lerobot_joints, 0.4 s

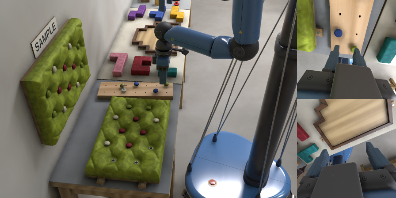R joints 6 14 100 0 -114 -6, 506 -259 219, 0 0 -100, 0 -100 0, 94. L joints -10 -13 105 -1 -92 25, 351 170 80, 1 1 -100, 26 -97 -1, 36. Torso joints 845. Base. Camera -65 1231 886, 33 -71 -63, -92 -40 -3
{"right_j1.pos": 5.8, "right_j2.pos": 13.9, "right_j3.pos": 100.3, "right_j4.pos": 0.0, "right_j5.pos": -114.2, "right_j6.pos": -5.8, "right_grip.pos": 100, "left_j1.pos": -10.1, "left_j2.pos": -12.9, "left_j3.pos": 105.3, "left_j4.pos": -0.8, "left_j5.pos": -92.2, "left_j6.pos": 25.1, "left_grip.pos": 38, "t1.pos": 845.0, "forward.pos": 0.0, "left.pos": 0.0, "turn_left.pos": 0.0}

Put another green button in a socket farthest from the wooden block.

{"right_j1.pos": 5.8, "right_j2.pos": 13.9, "right_j3.pos": 100.3, "right_j4.pos": 0.0, "right_j5.pos": -114.2, "right_j6.pos": -5.8, "right_grip.pos": 100, "left_j1.pos": -15.3, "left_j2.pos": -12.3, "left_j3.pos": 102.4, "left_j4.pos": -0.3, "left_j5.pos": -89.9, "left_j6.pos": 30.3, "left_grip.pos": 38, "t1.pos": 845.0, "forward.pos": 0.0, "left.pos": 0.0, "turn_left.pos": 0.0}
